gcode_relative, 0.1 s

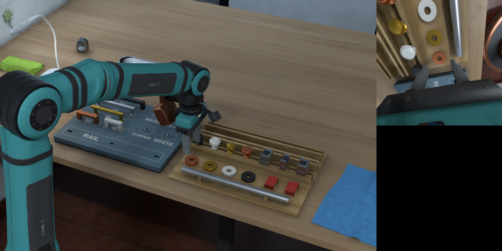R 601 -242 825, 0 0 -100, -99 16 0, 54. Camera -801 -661 1935, 78 24 -58, 28 -96 -2

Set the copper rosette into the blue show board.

G91 G1 X0.0 Y0.1 Z-1.9
